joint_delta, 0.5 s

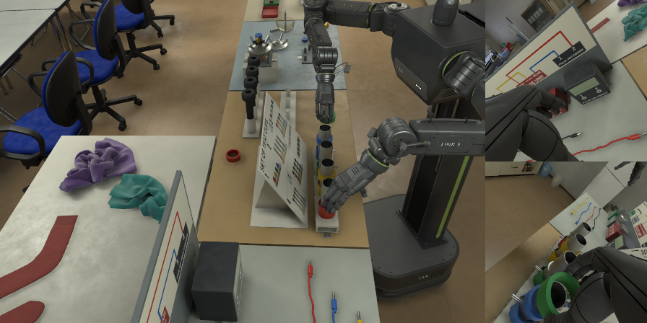R joints 88 51 -99 131 74 -47 14, 385 -56 218, -1 0 -100, 35 94 -1, 50, tips 13 9 105, 18 72 105, 3 72 105, -11 67 102, -23 69 92. L joints 122 73 -115 88 89 -60 16, 562 441 356, 0 0 -100, -100 0 0, 81, tips 13 10 103, 18 -89 104, 3 -90 105, -11 -90 102, -24 -88 86. Torso joints 766. Base. Camera 927 1072 1140, -14 -73 -67, -96 26 -8

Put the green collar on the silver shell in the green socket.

R477284514330463498565485t501515499i500492499m500494499r500499500l500500500 L500502500503499501502500 T501 B500500500
